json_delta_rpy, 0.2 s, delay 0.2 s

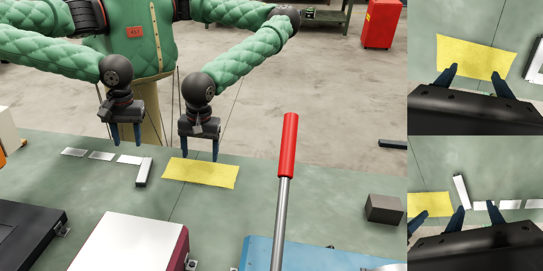R 695 -298 112, 1 0 -100, -57 -82 0, 50. L 808 -127 66, 0 0 -100, -71 -70 0, 78. Camera 1492 -519 636, -72 43 -54, 52 85 -2

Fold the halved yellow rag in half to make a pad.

{"right": {"position": {"x": -0.2, "y": -0.1, "z": 0.1}}, "left": {"position": {"x": -0.3, "y": 0.2, "z": -14.7}, "grip": 0.76}}
